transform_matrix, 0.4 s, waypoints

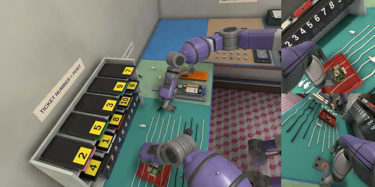R 605 -58 31, 0 1 -100, 31 95 1, 29, tips 16 17 107, 16 77 108, 6 43 74, -10 40 66. L 619 243 63, 0 0 -100, -98 22 0, 12, tips 18 -28 107, 18 -66 108, 6 -44 74, -10 -40 66. Base. Camera 500 504 719, 28 -64 -71, -96 -25 -15
right matrix: -0.951 0.310 -0.001 0.605 0.310 0.951 0.009 -0.058 0.004 0.008 -1.000 0.031; gripper: 0.029; thumb: 0.016 0.017 0.107; index: 0.016 0.077 0.108; middle: 0.006 0.043 0.074; ring: -0.010 0.040 0.066
left matrix: -0.221 -0.975 0.001 0.619 -0.975 0.221 0.001 0.243 -0.001 -0.001 -1.000 0.063; gripper: 0.012; thumb: 0.018 -0.028 0.107; index: 0.018 -0.066 0.108; middle: 0.006 -0.044 0.074; ring: -0.010 -0.040 0.066
base: 0.000 0.000 0.000

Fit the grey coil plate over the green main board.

right matrix: -0.954 0.300 0.002 0.606 0.300 0.954 0.011 -0.057 0.001 0.011 -1.000 -0.004; thumb: 0.016 0.016 0.107
left matrix: -0.221 -0.975 0.001 0.619 -0.975 0.221 0.001 0.243 -0.001 -0.001 -1.000 0.062; thumb: 0.018 -0.027 0.106; middle: 0.006 -0.044 0.075
